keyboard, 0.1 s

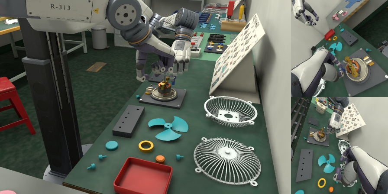R 19 267 586, 0 100 0, 75 0 66, 11, tips 18 28 107, 18 66 108, 6 43 74, -10 40 66, -21 39 60. L 106 368 828, 0 100 0, 33 0 94, 2, tips 15 -34 124, 16 -56 125, 7 -45 63, -10 -42 57, -22 -41 52. Base. Camera 459, 0 48 88, 100 0 0

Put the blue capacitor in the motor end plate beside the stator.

L> f2 x2
